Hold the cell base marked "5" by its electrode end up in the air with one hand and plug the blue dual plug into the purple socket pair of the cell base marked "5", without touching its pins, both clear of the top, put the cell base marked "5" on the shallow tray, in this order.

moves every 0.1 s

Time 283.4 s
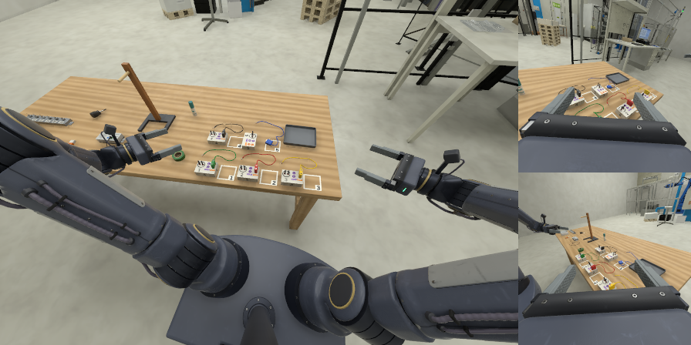C557 R578601330425517564565502576110e589535250 L422612362575519564566492425110e413541287

R500499499 L500499499
L504501501501503502500
L510504505503506505495
L515506509505510508500
L519508512506513510495
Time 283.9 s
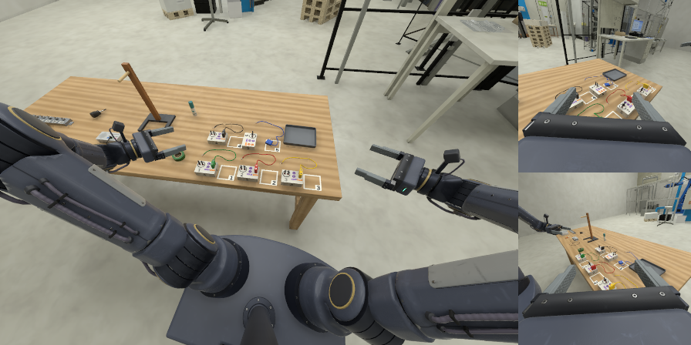C557 R578601330425518564565502576110e589535250 L427614365579523556557502418100e412542290

L520509513507514511500
L520509512507513511495
L520509512507513511500
L520509513507514511495
L519509513506514511500
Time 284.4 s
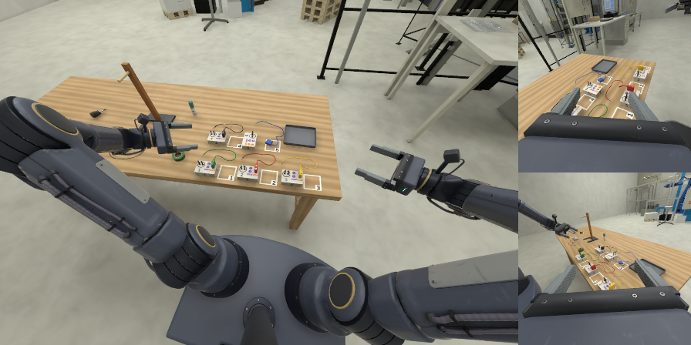C557 R578601330425518564565502576110e589535250 L437619372586532540535520409090e411546297

L519510512506513511500
L519510512507513511500
L519510513507513511500
L518510513506513511500
L517510513506513511500
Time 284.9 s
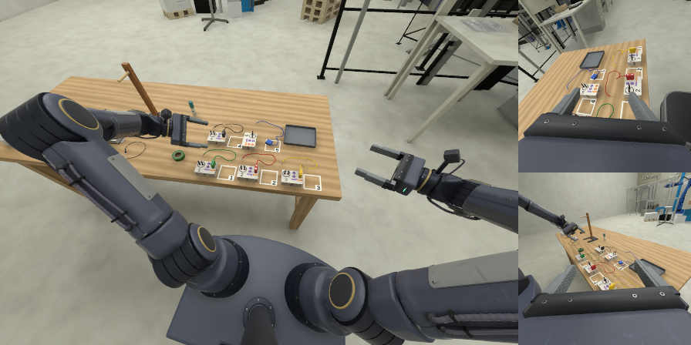C557 R578601330425518564565502576110e588535250 L448626380585548521502537407090e413550306

L518510513507514511500
L518510513507514511500
L517510513507513511500
L517511513507513512500
L518511513507514512500
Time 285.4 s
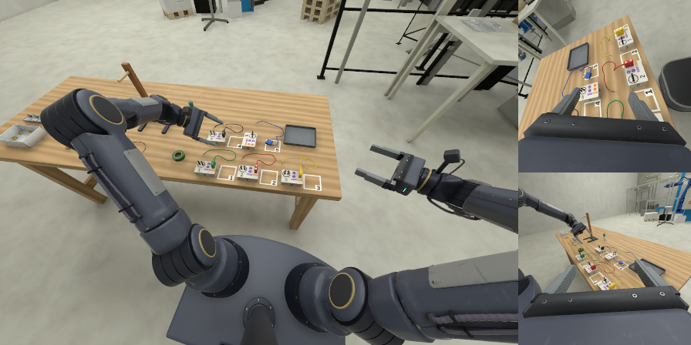C557 R578601330425518564565502576110e588535250 L457632388577563507470545416090e418554315

L517511514506513511500
L516511514506513511500
L515511514507513511500
L516512514507514511500
L516512514507514511500
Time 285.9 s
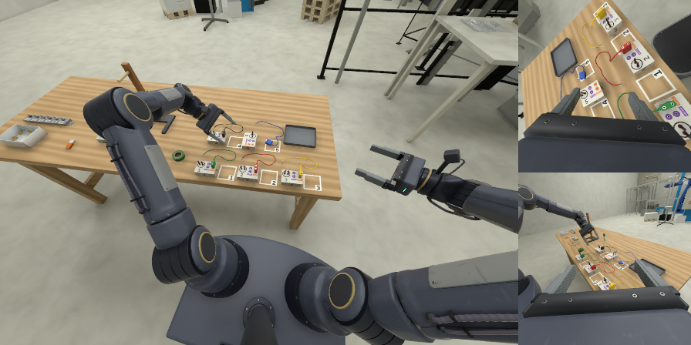C557 R578601330425518564565502576110e588535250 L465638395565576498444546431090e426559325

L516512515507514511500
L515511515507513511500
L514511515507513511500
L514512515507513511500
L514513515507513511500
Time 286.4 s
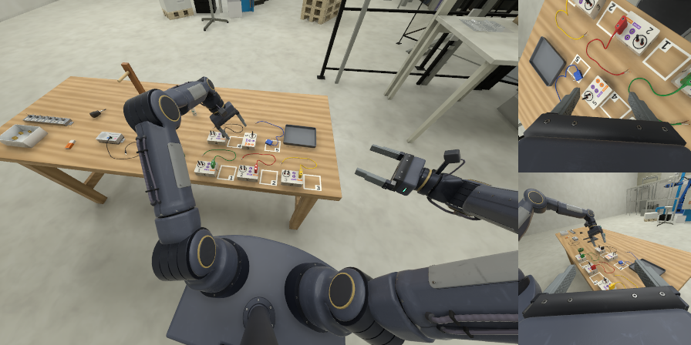C557 R578601330425518564565502576110e588535249 L473644404547588494420539454090e437565334

L514512515507513511500
L513512515507514511500
L512513515507514511500
L513514516507514512500
L512514517507513511500
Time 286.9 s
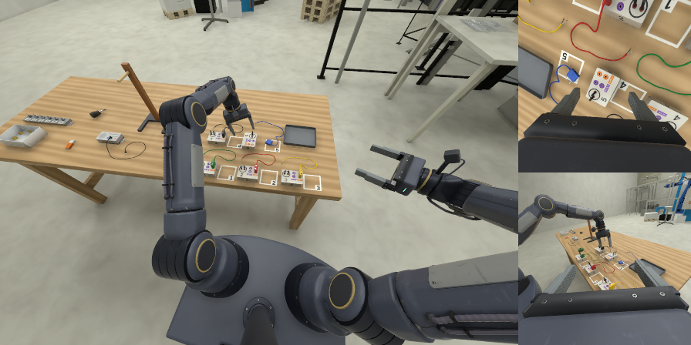C557 R578601330425518564565502576110e588535249 L481653413523597497404523484090e450572341

L512514517507513511500
L511515516507513511500
L509515514506513510500
L507514513506511509500
L505512511505509508500
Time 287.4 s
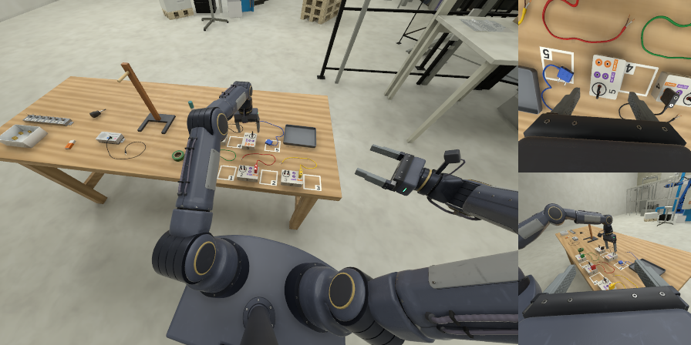C557 R578601330425517564565503576110e588535249 L486660421507600503400507506090e463583345

L503510508504507506500
L502506504503505504500
L500502501
hold
hold
L499499499
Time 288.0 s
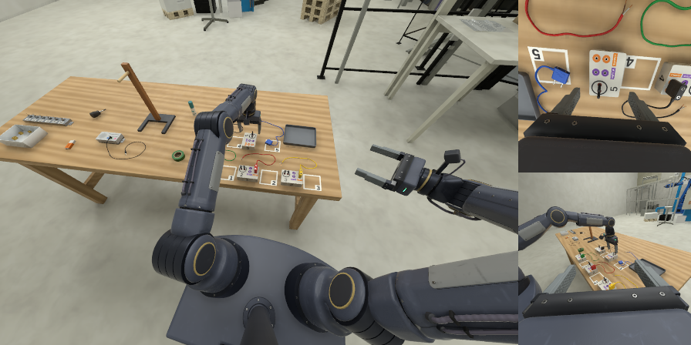C557 R578601330425517564565503576110e588535249 L487663424501600507401500514090e466586346

hold
hold
L498498498
hold
hold
hold
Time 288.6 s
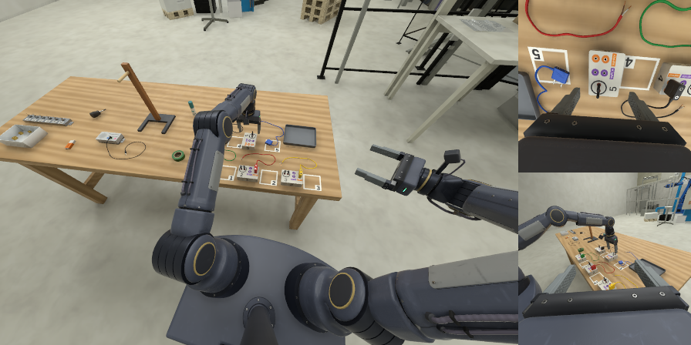C557 R578601330425517564565503576110e588535249 L486663423501600507401500514090e466585345

L500509500
L500518501
L500522501
L500521501
L500519500
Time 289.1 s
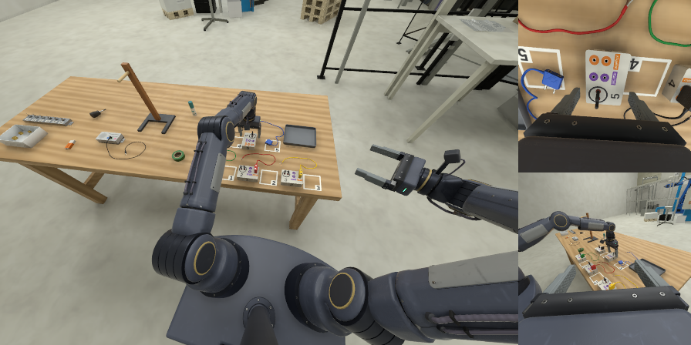C557 R578601330425517564565503576110e588535249 L487672424501600507401500514090e467591347

L500516500
L500512500500500500500
L500509500
L499504500
L499501499
